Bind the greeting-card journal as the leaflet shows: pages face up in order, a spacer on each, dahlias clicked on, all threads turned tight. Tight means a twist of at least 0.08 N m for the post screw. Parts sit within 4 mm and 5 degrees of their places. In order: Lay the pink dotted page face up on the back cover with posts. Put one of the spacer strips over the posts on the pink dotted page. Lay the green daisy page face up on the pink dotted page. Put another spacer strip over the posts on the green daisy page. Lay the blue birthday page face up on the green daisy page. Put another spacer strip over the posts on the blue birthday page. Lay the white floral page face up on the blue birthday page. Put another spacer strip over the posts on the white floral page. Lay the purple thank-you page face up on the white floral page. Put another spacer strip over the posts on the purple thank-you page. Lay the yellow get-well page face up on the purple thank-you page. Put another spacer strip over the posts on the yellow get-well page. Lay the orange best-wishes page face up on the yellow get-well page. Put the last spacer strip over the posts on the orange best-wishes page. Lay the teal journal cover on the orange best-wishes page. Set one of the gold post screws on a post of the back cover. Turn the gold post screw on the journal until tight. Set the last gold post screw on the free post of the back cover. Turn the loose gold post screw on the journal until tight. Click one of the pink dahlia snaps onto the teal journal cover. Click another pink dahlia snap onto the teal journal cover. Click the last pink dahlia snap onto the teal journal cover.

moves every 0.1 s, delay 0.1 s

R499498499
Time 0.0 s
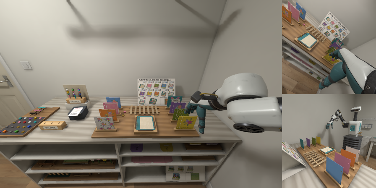C528 R559571329500600500494500600096t515488623i521606624m504606625r487607622l472604602e593490236 E496522

hold
Ri501500500r500489501l500498501
Ri502500500m501500500r500458494l502476507
Ri502500500m502500500r502437467l506446496
Rm502500500r503450448l507439468
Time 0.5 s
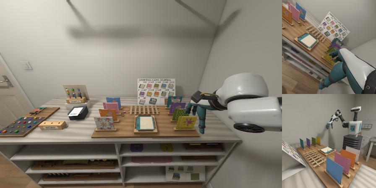C528 R560571329500600500494500600096t515488623i523605624m505606625r487576620l473589608e593490236 E496522

Rl505462455
Rl501489465
Rl500500486
R498499500r500501495l501500495
Rl501501497 E493510
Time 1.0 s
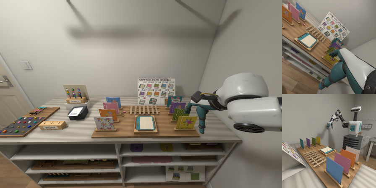C528 R560571329500600500494500600096t515488623i523606624m506606625r490539570l478538563e593490236 E496522

Rl500501497 E477536
Rr500500499l500501499 E455569
E437597
R499498499 E430607
E437597
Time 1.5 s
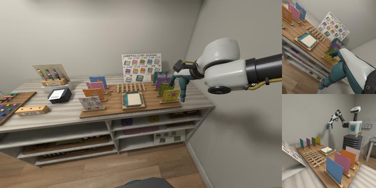C543 R540565341500600500477500597096t515488623i523606624m506606625r490540566l479539560e589484256 E486538

E456567
hold
hold
hold
hold
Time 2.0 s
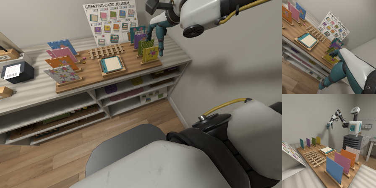C560 R519560351500600500459500591096t515488623i523606624m506606625r490540566l479539560e583479277 E475555

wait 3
R499495499
R499490498e503494500
R499482498501500500500e503486500
R499475498e503478500
R499471498e498473497
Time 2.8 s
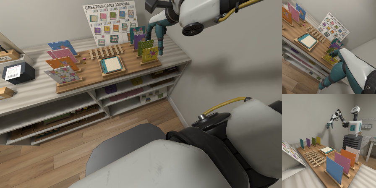C559 R518559352500600500459500591096t515488623i523606624m506606625r490540566l479539560e582478277 E475555

R499468499e493469494
R499471499e495471496
R499474500e498475499
R499476500e501477501
R499475500e500476500
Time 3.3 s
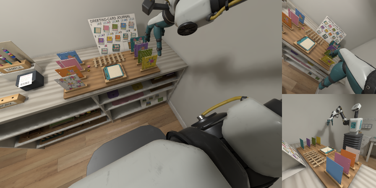C557 R516559356500600501459500591096t515488623i523606624m506606625r490540566l479539560e576476279 E475555

R499476499e501477502
R498477499e502478502
R498476500e504479503
R498475500e504478502
R499475500e504478502
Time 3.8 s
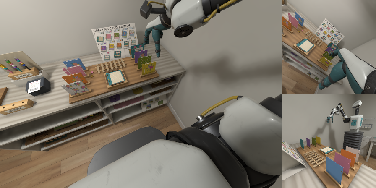C556 R515559359500600501459500591096t515488623i523606624m506606625r490540566l479539560e574476281 E475555

R499476499e504479503
R499477499e504479503
R498477500e504479503
R498479500e505481505
R498485500e509487508
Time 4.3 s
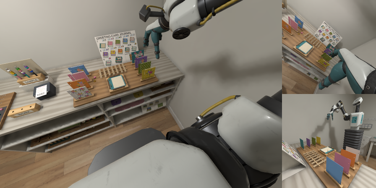C555 R514560360500600501459500591096t515488623i523606624m506606625r490540566l479539560e573476283 E475555

R499492499e509494507
hold
hold
R499499499500500500500
hold
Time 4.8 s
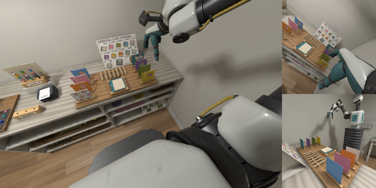C555 R514563361500600500459500591096t515488623i523606624m506606625r490540566l479539560e574478286 E475555

hold
B500499502
B501496508
R499498500 B503490519
B506484530
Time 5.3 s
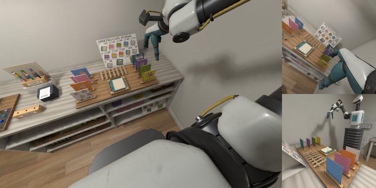C555 R514562361500600500459500591096t515488623i523606624m506606625r490540566l479539560e575478286 E475555

B508479540
B509474549
B511470558
B513466566
B514463572
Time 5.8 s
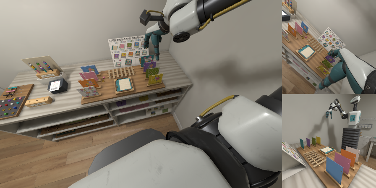C555 R514562361500600500459500591096t515488623i523606624m506606625r490540566l479539560e575478286 E475555

B515460577
B516459580
B517458582
B517457583
B517457583
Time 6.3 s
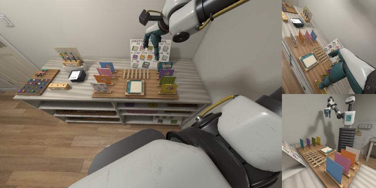C555 R514562361500600500459500591096t515488623i523606624m506606625r490540566l479539560e574478286 E475555

B516459580
B516461576
B514463571
B513466565
B511470558
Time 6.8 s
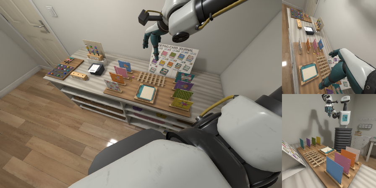C555 R514563361500600500459500591096t515488623i523606624m506606625r490540566l479539560e573477285 E475555

B509476548
B507481538
B505485528
B503490517
B501496507
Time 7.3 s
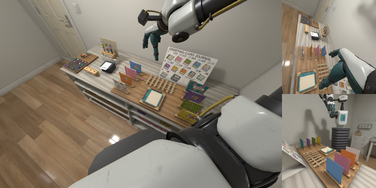C555 R513563360500600500459500591096t515488623i523606624m506606625r490540566l479539560e572477284 E475555

hold
hold
hold
hold
hold
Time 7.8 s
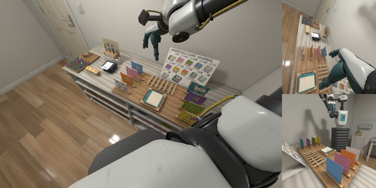C555 R514562361500600500459500591096t515488623i523606624m506606625r490540566l479539560e574477285 E475555

R504507510503494497500t500506501i500491501m500493500
R508514519506488495500t500512501i500485501m500488500
R513523526508484496500t500512501i501486500m500488500
R516527530510485499500t500513500i501489500m500488500
R515530527510489504500t500512500i500488500m500488500
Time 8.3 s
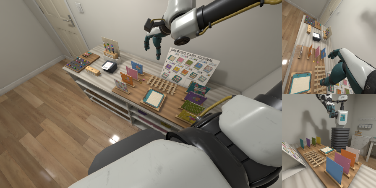C555 R517567367504600507447497585080t515499624i523591625m506595625r490540566l479539560e583487293 E475555

R513529522511494508500t500513500i500487500m500488500
R510526516510498512500t500512500i500488500m500488500
R506521511509502515500t500511500i500488500m500488500
R504517509507505517500t500510500i500488500m500488500
R502515507507507517500t500509500i500495500m500488500
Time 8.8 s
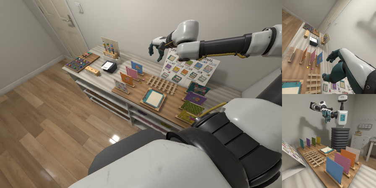C555 R523581378489597523442476577043t515517624i524573625m506577625r490540566l479539560e605526299 E475555

R502514508506508517500t500509500i500496500m500495500
R501514508506510518500t500503500i500498500m500495500
R501512509505513520500t500504500e496573481
R502510508505514521500t500503499i500497499m500497499l500500499e491571481
R502510508505515521500t500502500i500499500m500499500e481573478
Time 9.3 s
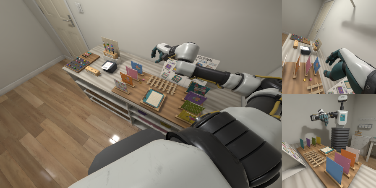C555 R524587382466587536464453581023t515527625i524565625m506565626r490540566l479539560e610565293 E475555

R502510509505516521500t500501500
R501512510504518521500i500501500m500501500
R500511512503520522500l500500501
R499512513502520522500
R496516515500521522500
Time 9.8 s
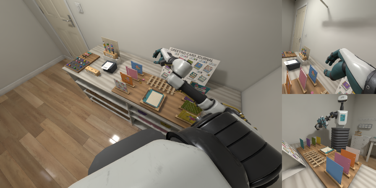C555 R525591387451569553506442581020t515529624i524564625m506564625r490540566l479539559e593602283 E475555

R492520518498522520500
R489522519497522520500
R479526524495522518500
R467533531491521515500
R453535534488517511500
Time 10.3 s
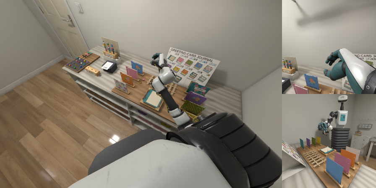C555 R523601397452554569552454572020t515529624i524564625m506565625r490540566l479539560e558624279 E475555

R446532532487511506500
R448526526488506502500
R455518519490502500500
R469511511493500499500
R485503504
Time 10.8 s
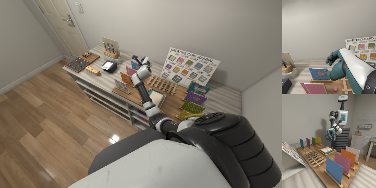C555 R501616411459562566568473568020t515529624i524564625m506565625r490540566l479539560e523621289 E475555

hold
R500498498
hold
hold
hold
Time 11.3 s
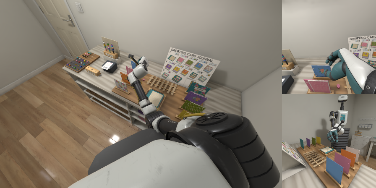C555 R497617413459565564568475569020t515529624i524564625m506565625r490540566l479539560e520619291 E475555

R499497498
hold
R499497497
R499498498
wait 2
R501510496
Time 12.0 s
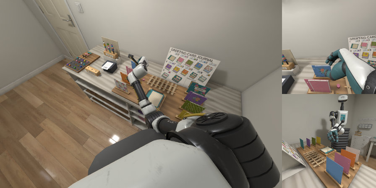C555 R497617412459565564568475569020t515529624i524564625m506565625r490540566l479539560e520619291 E475555

R503522494
R504536493
R504538497501501500500
R503538501
R501529506500500500500
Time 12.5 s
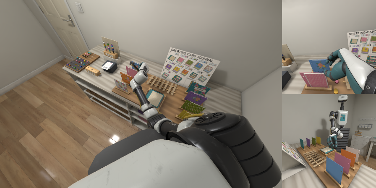C555 R498631411459565565568474568020t515529624i524564625m506565625r490540566l479539560e522621288 E475555

R500516505
hold
hold
hold
hold
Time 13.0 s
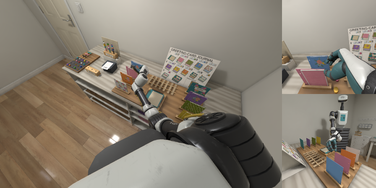C555 R499637413459565564568475569020t515529624i524564625m506565625r490540566l479539560e524621289 E475555

R492506501
R485514504501500499500
R480519505
R480518504502500499500
R482514501
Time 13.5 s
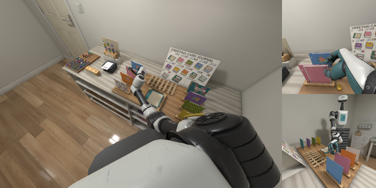C555 R493643415460565565568473568020t515529624i524564625m506565625r490540566l479539560e522620291 E475555

R486510498
R492504497
R496501498
hold
Rm500499500
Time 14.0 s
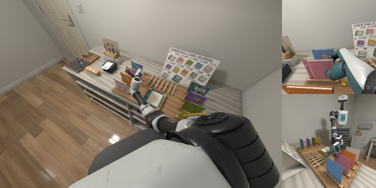C555 R489647415460564566568472568021t515529624i524565625m506565625r490540566l479539560e519618292 E475555

hold
Rt501510499
Rt503519494
Rt503519494
Rt503517493
Rt502513495
Rt502512495
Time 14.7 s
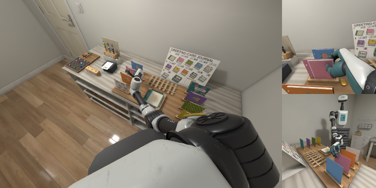C555 R489647415460564566568473568001t518549618i524565625m506566625r490540566l479539560e519618292 E475555

Rt502512494
Rt501513493i499497500
Rm500497499
Rm500496499
Rt501510494i499494499
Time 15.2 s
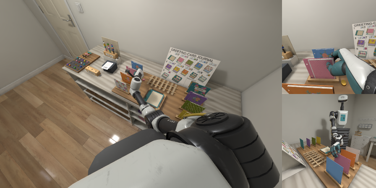C555 R489647415460564566568473568000t519555617i524568626m506568626r490540566l479539560e519618292 E475555

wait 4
R500497499
hold
hold
hold
R500486498
R502474498500501501500
R510466495498502505500
R520468491494502510500
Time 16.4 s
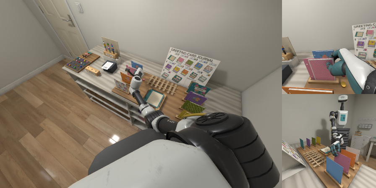C555 R489642415460564566568473568000t519555617i524568626m506568626r490540566l479539560e519619291 E475555

R532475486489502515500
R541483482485502519500
R547489478482501521500
R551492475479499523500
R552493471476498523500
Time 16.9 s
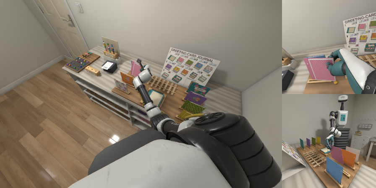C555 R504632408446563556574503568000t519555617i524568626m506567626r490540566l479539560e529622288 E475555

R550495469473498520500
R547496467471497517500
R541498465468496514500
R537501463465495512500
R532505461465494510500
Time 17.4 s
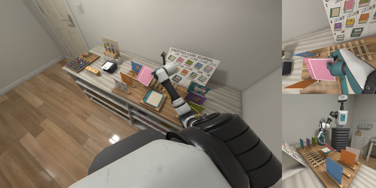C555 R525631392424559527562553558000t519555617i524568626m506567626r490540566l479539560e569615290 E475555

R530510459465493509500
R529516457465493510500
R527520459468493511500
R523524466474495510500
R517528474481497508500
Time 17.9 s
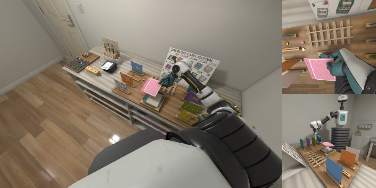C555 R538637371414549486545586524000t519555617i524568626m506568626r490540566l479539560e594595292 E475555

R509529486489499505500
R503527494
R499516499
R499506499500500499500
hold
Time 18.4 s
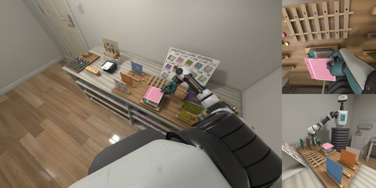C555 R542649363411538476537593509000t519555617i524568626m506568626r490540566l479539560e592598291 E475555

hold
R500499500
hold
hold
R500501498502502501500
R501503497503503503500
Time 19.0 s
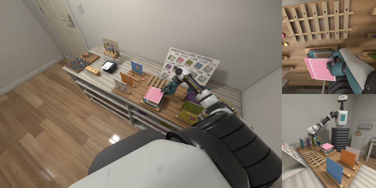C555 R543649363411538476537592510000t519555617i524568626m506568626r490540566l479539560e592599291 E475555

R502504496
R501503498
R499504499
R498505500
R499505499
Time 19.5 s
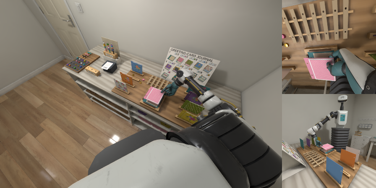C555 R543651363409536479535593511000t519555617i524568626m506568626r490540566l479539560e593598289 E475555

R499505499
R499503499
hold
hold
hold
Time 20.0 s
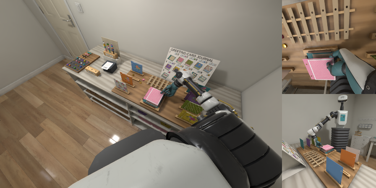C555 R543654363409536479535593511000t519555617i524568626m506568626r490540566l479539560e592600289 E475555

hold
hold
R499499500
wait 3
R499494499
R499490499
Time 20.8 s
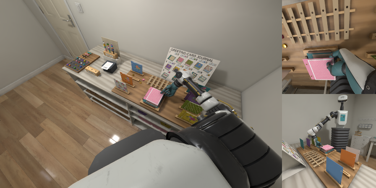C555 R543654363409536479535593511000t519555617i524568626m506568626r490540566l479539560e592600289 E475555

R499487500
R498488500
R499491499
R499495499
hold
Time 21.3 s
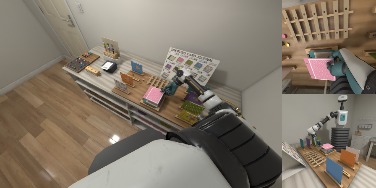C555 R543650363409537479535593511000t519555617i524568626m506568626r490540566l479539560e594597290 E475555

hold
R499500499499500500500
R500501499498500499500
R500502500
R499503500
R499504500
